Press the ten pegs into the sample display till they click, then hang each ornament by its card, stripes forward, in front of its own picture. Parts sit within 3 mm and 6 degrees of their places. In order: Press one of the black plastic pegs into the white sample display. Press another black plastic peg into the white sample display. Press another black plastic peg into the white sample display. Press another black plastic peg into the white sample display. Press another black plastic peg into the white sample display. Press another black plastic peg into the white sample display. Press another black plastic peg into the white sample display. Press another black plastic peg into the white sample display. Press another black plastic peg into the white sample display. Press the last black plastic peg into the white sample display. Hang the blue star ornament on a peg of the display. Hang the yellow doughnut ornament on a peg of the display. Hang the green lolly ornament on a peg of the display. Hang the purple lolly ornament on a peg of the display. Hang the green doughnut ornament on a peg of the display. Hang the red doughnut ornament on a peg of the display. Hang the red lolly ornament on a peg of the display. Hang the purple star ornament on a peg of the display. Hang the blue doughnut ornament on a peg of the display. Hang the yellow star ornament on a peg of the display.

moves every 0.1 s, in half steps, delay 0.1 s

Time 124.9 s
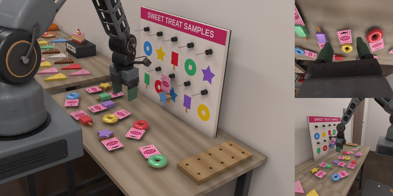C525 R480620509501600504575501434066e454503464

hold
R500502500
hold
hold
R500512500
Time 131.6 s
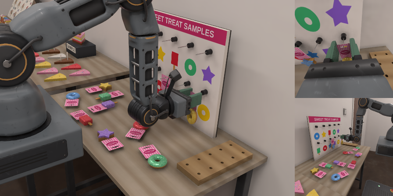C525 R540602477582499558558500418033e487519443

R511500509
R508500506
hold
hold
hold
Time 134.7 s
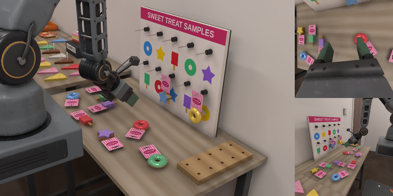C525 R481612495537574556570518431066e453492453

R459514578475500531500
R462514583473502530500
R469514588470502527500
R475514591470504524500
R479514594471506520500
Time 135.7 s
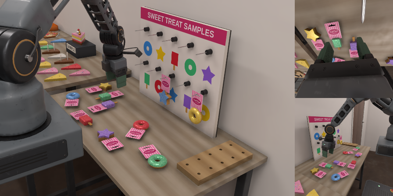C525 R470620543504600508559504419066e446517477

R504508552486500507500
R505506535492500504500
R503504518496500502500
hold
hold
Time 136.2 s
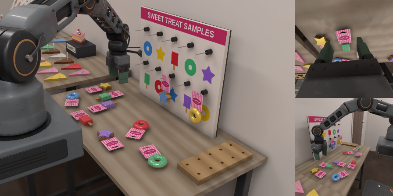C525 R470621551500600499559499419066e447530482

hold
hold
R500512500
R500528500
R500550503
R500562503
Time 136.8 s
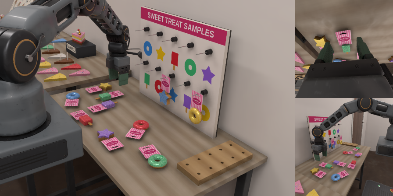C525 R470625551500600500559500419066e447534483

R500560500
R500550500
R500532500
R500518500
hold
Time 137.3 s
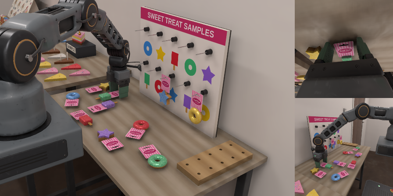C525 R470638552500600500559500419066e448543484

hold
hold
R500500500500500500463
hold
hold
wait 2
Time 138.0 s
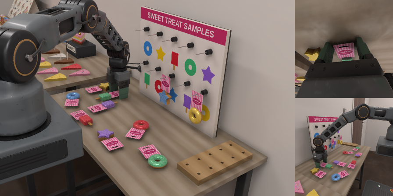C525 R470638552500600500559500419060e448543484

hold
hold
hold
hold
hold
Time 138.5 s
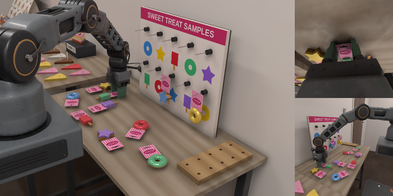C525 R470638552500600500559500419035e448543484

hold
hold
R500494500
R500486497
R495476491503500500500
R491466485504500501500
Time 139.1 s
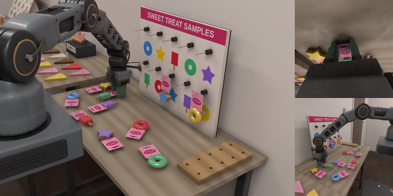C525 R470637551500600500559500419033e448539483

R488460480512500502500
R486460476518498500500
R488466474525498498500
R489472478529498496500
R494476482532496493500
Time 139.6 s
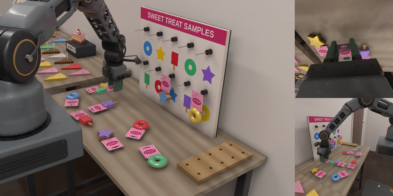C525 R467627546501599516560512421033e446519478

R496476483533496488500
R498474483532496483500
R503474484531496479500
R506474487528496476500
R507474488528496476500
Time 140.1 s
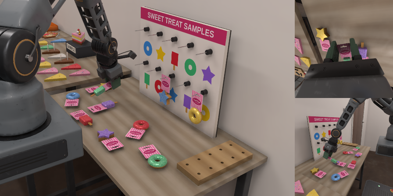C525 R467621542514589544566525429033e444507472

R510474488527496473500
R512474489526496472500
R516474493524498471500
R518476494524502471500
R519476495524504468500
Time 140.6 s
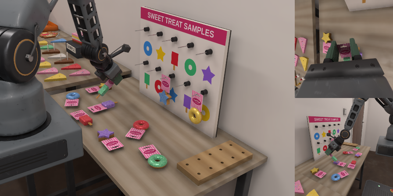C525 R470614539532570564574523437033e442503470

R521478499520506467500
R523480501518508468500
R524480502518510468500
R526480503517512467500
R527482504517514467500
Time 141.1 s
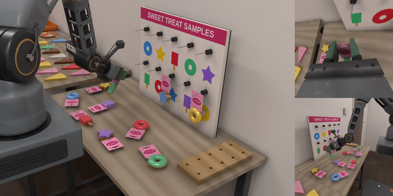C525 R476608539554545571575512435033e440507473

R528484507517514467500
R528486507517516470500
R528486510517518470500
R525490510516520472500
R522492508515518476500
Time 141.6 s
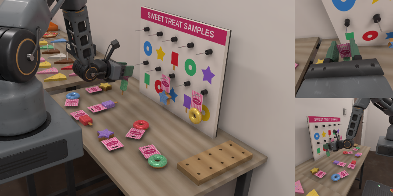C525 R483604541573516566567502425033e439518479

R521494507511516480500
R515494504509512486500
R509496505506508492500
R503498503504504495500
hold
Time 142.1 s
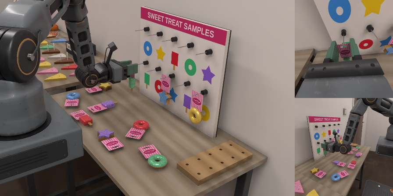C525 R487602542582500558558500418033e439524482

R500500500
hold
hold
R502500501
R505498504
R507498504501502498500
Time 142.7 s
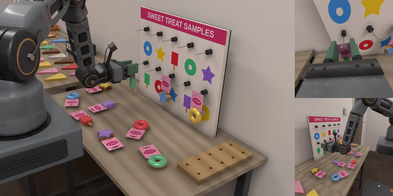C525 R488602543582500557557500418033e439524482

R509500505
R509502505500500500500
R509500508
R514498509
R517500511
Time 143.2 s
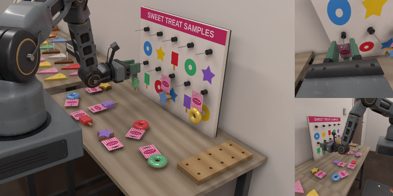C525 R490602544582499557557500418033e441525482

R517500511
R514500511
R511500509
R509500505
hold
